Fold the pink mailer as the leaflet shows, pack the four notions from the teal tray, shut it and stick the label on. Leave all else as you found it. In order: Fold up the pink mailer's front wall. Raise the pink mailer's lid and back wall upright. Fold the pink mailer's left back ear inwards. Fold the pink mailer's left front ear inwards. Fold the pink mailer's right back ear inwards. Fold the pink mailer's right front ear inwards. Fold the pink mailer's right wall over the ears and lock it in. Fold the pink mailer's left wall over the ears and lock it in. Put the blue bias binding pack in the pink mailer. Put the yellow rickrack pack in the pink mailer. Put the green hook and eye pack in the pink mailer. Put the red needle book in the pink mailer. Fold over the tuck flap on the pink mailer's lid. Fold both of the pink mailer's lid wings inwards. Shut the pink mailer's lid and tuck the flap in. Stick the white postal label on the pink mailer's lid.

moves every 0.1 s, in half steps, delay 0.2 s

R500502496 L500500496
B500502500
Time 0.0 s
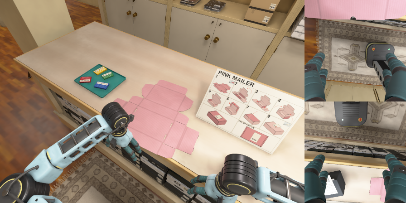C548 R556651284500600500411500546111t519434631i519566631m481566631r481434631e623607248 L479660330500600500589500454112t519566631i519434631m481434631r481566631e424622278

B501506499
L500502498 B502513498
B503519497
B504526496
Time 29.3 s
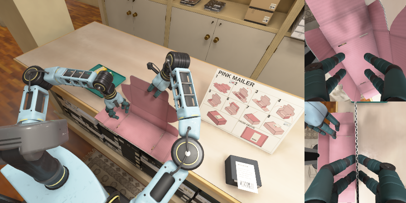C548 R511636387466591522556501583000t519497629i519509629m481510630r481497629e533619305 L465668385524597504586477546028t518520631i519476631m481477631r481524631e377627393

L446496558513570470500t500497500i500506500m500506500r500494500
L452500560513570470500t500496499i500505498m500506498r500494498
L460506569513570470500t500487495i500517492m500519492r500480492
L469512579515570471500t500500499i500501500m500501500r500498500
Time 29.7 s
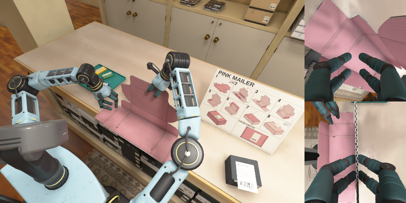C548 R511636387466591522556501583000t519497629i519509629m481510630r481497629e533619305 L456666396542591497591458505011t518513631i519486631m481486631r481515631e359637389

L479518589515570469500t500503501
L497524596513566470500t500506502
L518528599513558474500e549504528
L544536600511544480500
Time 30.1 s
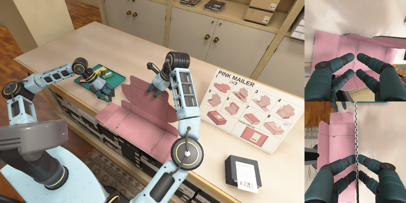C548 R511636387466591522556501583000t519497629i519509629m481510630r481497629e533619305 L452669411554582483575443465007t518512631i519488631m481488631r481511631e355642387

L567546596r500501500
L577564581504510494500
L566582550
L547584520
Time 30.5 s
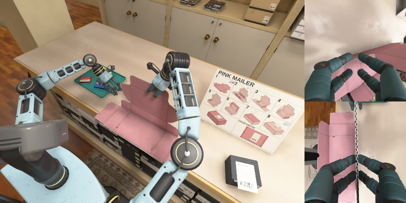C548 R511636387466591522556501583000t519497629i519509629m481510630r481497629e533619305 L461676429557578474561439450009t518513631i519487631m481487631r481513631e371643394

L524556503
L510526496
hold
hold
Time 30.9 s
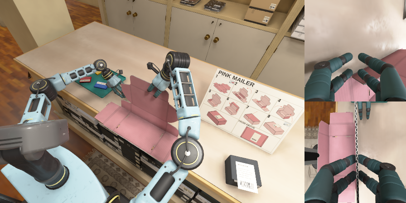C548 R511636387466591522556501583000t519497629i519509629m481510630r481497629e533619305 L467687432558578475560439449009t518513631i519487631m481487631r481513631e377647396

hold
hold
hold
L502500496
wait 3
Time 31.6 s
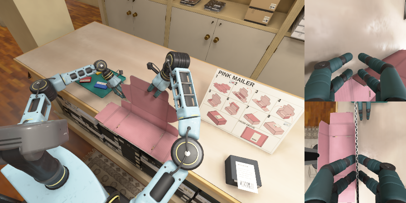C548 R511636387466591522556501583000t519497629i519509629m481510630r481497629e533619305 L467687432558578475561439449009t518513631i519487631m481487631r481513631e377647396

L501518474
L500532452500498500500
L485526429502492498500
L471506421502484496500
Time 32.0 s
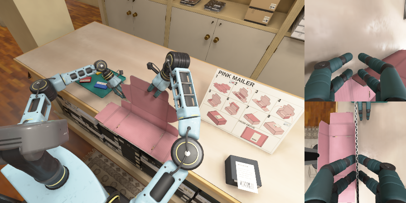C548 R511636387466591522556501583000t519497629i519509629m481510630r481497629e533619305 L468688430557578475561439449009t518513631i519487631m481487631r481513631e374648396

L467494413496468494500
L475492407488456494500
L497494406482448493500
L519496407478446497500e469488481
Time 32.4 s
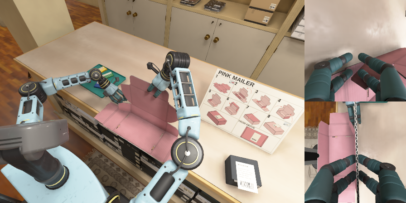C548 R510636387466591522556501583000t519497629i519509629m481510630r481498629e533619305 L463690416562577484566438458009t518513631i519487631m481487631r481513631e359648390

L539498417476442501500
L551498430476440503500
L554500448478436503500r500502501
L551500462482434503500
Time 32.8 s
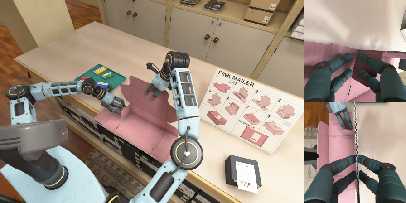C548 R510636387466591522556501583000t519497629i519509629m481510630r481498629e533619305 L467689401567575497574434490009t518513631i519487631m481487631r481512631e356646388

Rt500518489i500469478 L547502474484432499500
L545502484486432496500
L544504492488432492500e569488524
L544504500492432492500e577490525
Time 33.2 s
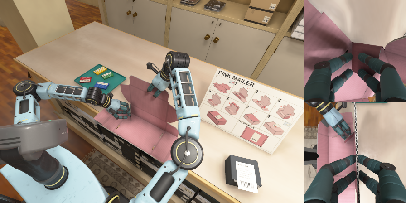C548 R510636387466591522556501583000t519497629i519509629m481510630r481498629e533619306 L475689395563576514571435527009t518513631i519487631m481487631r481513631e366644393

L540506505498432492500e589490521
L534504507502438494500r500500499
L514498504504478500500t500502501r500499500
L490494498502522504500
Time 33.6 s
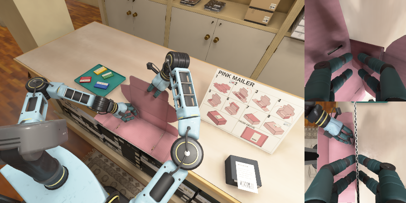C548 R511636387466591522556501583000t519497629i519509629m481510630r481497629e533619305 L482690396556574536551434556008t518512630i519487631m481487631r481514632e380643397

L470492497500554508500t500503502
L458492494500566508500t500503501
L454494500504570506500t500503501
L452496504506570502500t500501500
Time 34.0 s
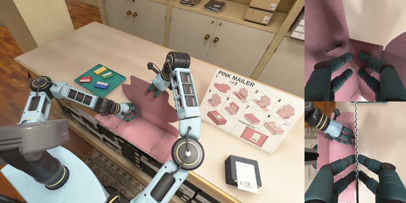C548 R511636387466591522556501583000t519497629i519509629m481510630r481497629e533619305 L481689396558576531559435548009t518513631i519487631m481487631r481513631e373643395

L452498512508570500500t500499500
L453500514508566498500
L468500511504546498500
L484500503502524498500
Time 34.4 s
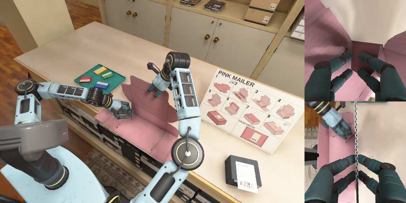C548 R511636387466591522556501583000t519497629i519509629m481510630r481497629e533619305 L473688397564576507575436517010t518514632i519487631m481487631r481512631e360645390

hold
L500502498
hold
L498502500500504500500
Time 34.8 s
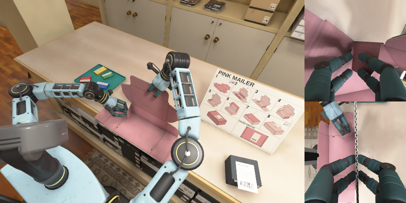C548 R511636387466591522556501583000t519497629i519509629m481510630r481497629e533619305 L470688398565576498576435504010t518513632i519487631m481487631r481512631e358645389

L486504509500522496500
L467506521500544490500
L445502518499556484500
L422496505499556478500
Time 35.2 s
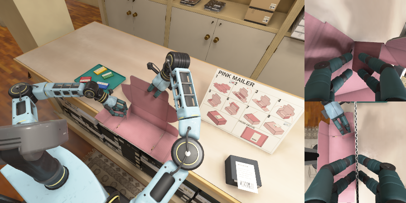C548 R511636387466591522556501583000t519497629i519509629m481510630r481497629e533619305 L467688399566574491574433495010t518513632i519487631m481487631r481513631e356647388

L395486476497552476500
L374484451497546474500
L368498433493540472500
L375520423489532472500
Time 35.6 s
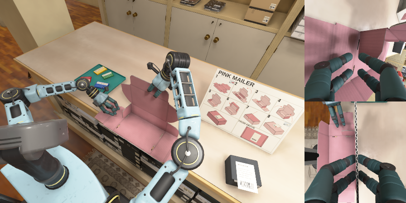C548 R511636387466591522556501583000t519497629i519509629m481510630r481497629e533619305 L450686397569565468560424475010t518513632i519487631m481487631r481513631e344649379

Re496500504 L395540406487522478500e431504403
L422550393489514486500
L471538403494508492500
L516520433
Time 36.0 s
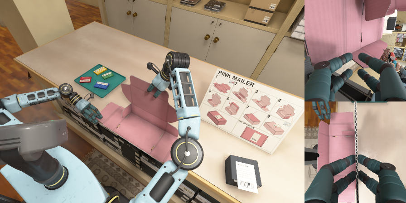C548 R511636387466591522556501583000t519497629i519509629m481510630r481497629e533619305 L431691381573552455543414472010t518513632i519487631m481487631r481513631e331649361

L547496484
L559480528
L566472546
L575472541t500500499
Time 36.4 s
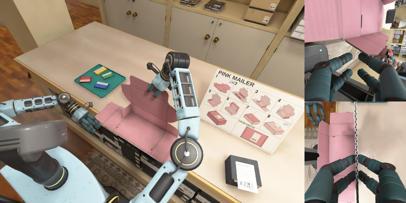C548 R511636387466591522556501583000t519497629i519509629m481510630r481497629e533619306 L436691376572550453542414472010t518513632i519487631m481487631r481513631e332649363

L581472523
L586476505
L585482483
L581488465
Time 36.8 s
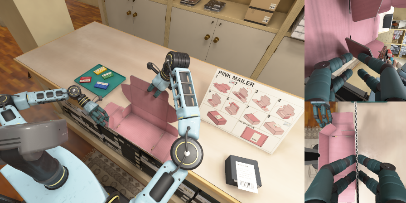C548 R511636387466591522556501583000t519497629i519509629m481510630r481497629e533619305 L450686382572550452542414472008t518512630i519487631m481487631r481513631e341650376

L570494450t500502501
L556500440t500501501r500504501
L538504439r500505501
L524508447e514494512
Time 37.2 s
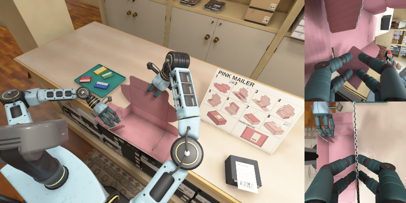C548 R511636387466591522556501583000t519496629i519509629m481510630r481498629e533619305 L463685375572550452542414472010t518514631i519487631m481487631r481511631e349650383

L513508464t500499500r500501500
L505504482
Lr500499500
hold
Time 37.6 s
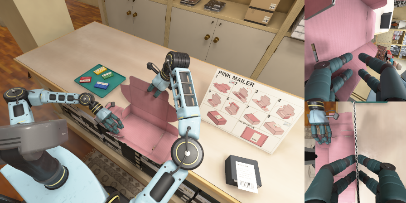C548 R511636387466591522556501583000t519496629i519509629m481510630r481498629e533619305 L466686368572550453542414472010t518513631i519487631m481487631r481514631e351650385

hold
L487480516
L477458531498500500500t500506500i500494500m500494500r500505500
L475442539492498504500t500518500i500482500m500479500r500517500
L483440535482492509500t500528500i500471500m500464498r500529500
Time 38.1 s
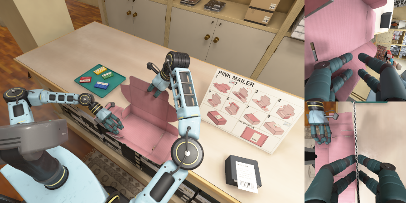C548 R511636387466591522556501583000t519496629i519509629m481510630r481498629e533619305 L465684369572550453542414472010t518513631i519487631m481487631r481513631e349649383

L493438532463484517500t500524500m500473499
L499438528447478522500t500514499m500486499
R496508492500500500500 L503440524437474526500m500497500
R493508486502500498500 L503448520433472528500
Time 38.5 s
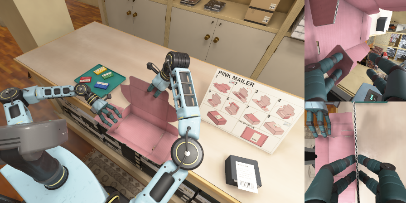C548 R511636387466591522556501583000t519496629i519509629m481510630r481498629e533619305 L462672376572548450549414488062t518540632i519462632m481458631r481538632e348647383

R491508484504500496500 L504464512433472528500
R491508484506500496500 L502482506433472528500i500499500
R491508484506502498500 L504496500433472528500
R491508484506502498500 L504506498433472530500
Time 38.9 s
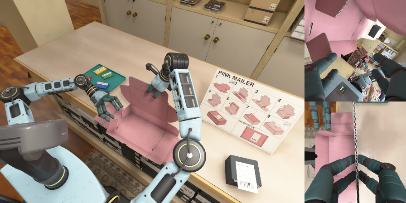C548 R510636385467592524555498583000t519496629i519509629m481510630r481498629e535619303 L462663379574538445561427531069t518543631i519458631m481457631r481542631e350647384

R491508484504500496500 L506512494433472530500
R491508484504500496500 L508520492433472528500
L510530490433472528500
R496508494e502502498 L512538490437474526500e498502498
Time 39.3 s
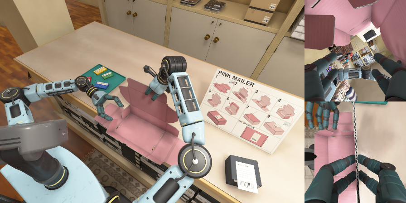C548 R508636383469591527556494583000t519496629i519509629m481510630r481498629e538619299 L463664379578528444563459566069t518543631i519457631m481457631r481542631e348648383

Re498498500 L510530492457482518500
hold
L500506496494498504500
hold
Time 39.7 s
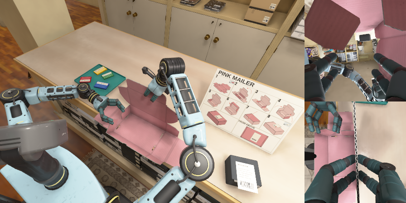C548 R508636382470591528556493583000t519496629i519509629m481510630r481498629e539619299 L465669378582521447555493583069t518543631i519457631m481457631r481542631e348649382

hold
L495520486502498500500
L491536476502496500500
L495538480
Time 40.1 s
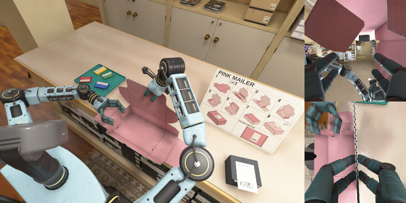C548 R508636382470591528556493583000t519496629i519509629m481510630r481498629e539619299 L465669378582521447555495583069t518543631i519457631m481457631r481542631e348649382

L502528494500496500500
Rm500468477 L513516514500498500500
L521508531
L525506539
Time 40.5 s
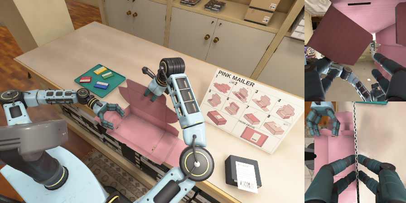C548 R508636382470591528556493583000t519496629i519509629m481510630r481498629e539619299 L464675376583521449553495585069t518543631i519457631m481457631r481542631e347650382

L527508541500500502500
L525512539496500502500
L523516533494500504500i500501500
L519516517
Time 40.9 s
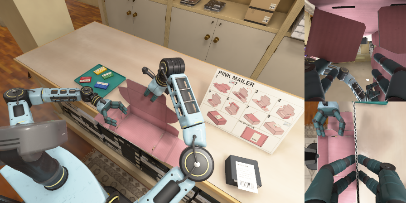C548 R508636382470591528556493583000t519496629i519509629m481510630r481498629e539619299 L468675382583522449553496585070t518543631i519456631m481457631r481542631e353650386

L516516503
L512516496
L508520496
L506520500t501502500
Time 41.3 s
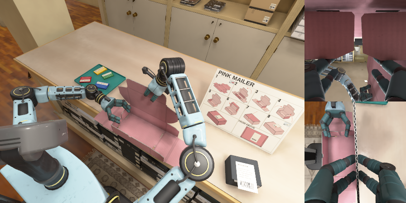C548 R507636382470591528556493583000t519496629i519509629m481510630r481498629e539619299 L472677385583521448553499584068t518542631i519458631m481457631r481542631e356651388

hold
Lt501503500i500497500
Lt501504500i500496500
hold
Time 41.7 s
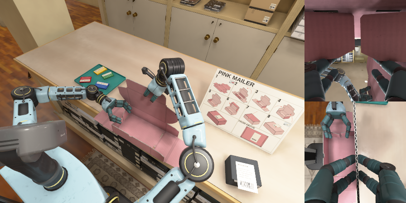C548 R507636382470591528556493583000t519496629i519509629m481510630r481498629e539619299 L472677385583522448553499585065t518541631i519460631m481457631r481542631e357651388

R502508502 Li500496500
R508508512 Lt501504500i500496500
R515506525 Li500495500
R521506533
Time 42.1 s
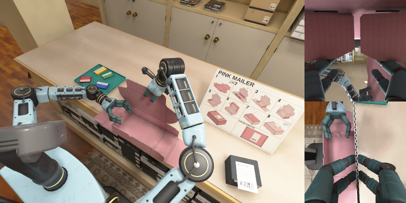C548 R507636382470591528556493583000t519496629i519509629m481510630r481498629e538619299 L472677385583523448553499585067t518542631i519459631m481457631r481542631e357651388

R521506535
R521506535 Li500495500
R521506533t500513493i500475485m500475485r500523485 L500518498496500498500
R515506525t500505498i500491496m500491496r500508496
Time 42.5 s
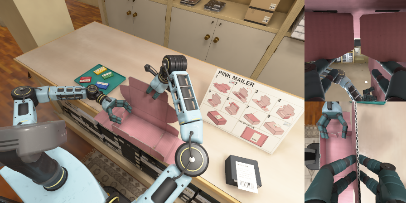C548 R511636387470591528556494583000t519497629i519509629m481510630r481497629e534619304 L473677385583523448553499585070t518544631i519457631m481457631r481542631e357651388

Rt500499500i500501500m500501500r500499500 L500518498
R502504504t500496500i500503500m500503500r500497500 Lt501501500
Rt500494500i500504499m500505500r500496500 Lt501500500
Rt500490501i500505500m500507500r500490501
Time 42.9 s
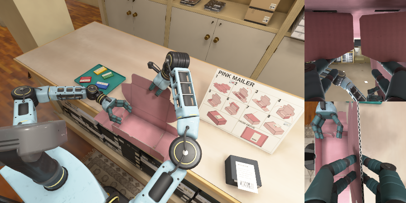C548 R513636391470591528556494583000t519496629i519512630m481511630r481495629e532619306 L473677385583523448553499585072t518545631i519457631m481457631r481542631e357651388

Rt500492502i500506501m500505501r500489502
Rt500494502i500502502m500501501r500492502 Lt501500500
Ri500499501
Rr500499500
